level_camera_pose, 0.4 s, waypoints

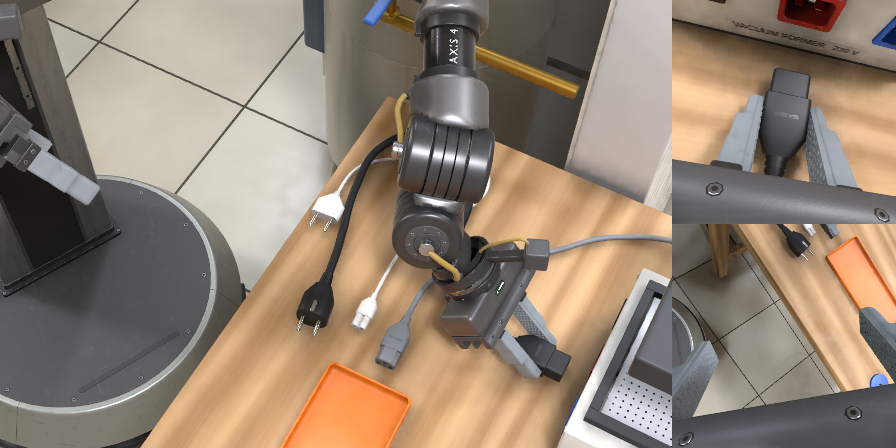R -265 830 624, 58 81 0, 55 -40 -73, 110. L 214 1083 557, 59 73 -34, -50 0 -87, 32. Camera 1900, 0 83 56, 100 0 0
R434708406558581500555460427110 L553771389559573466450500413032

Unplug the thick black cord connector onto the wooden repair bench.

L553771389559573466450500413063
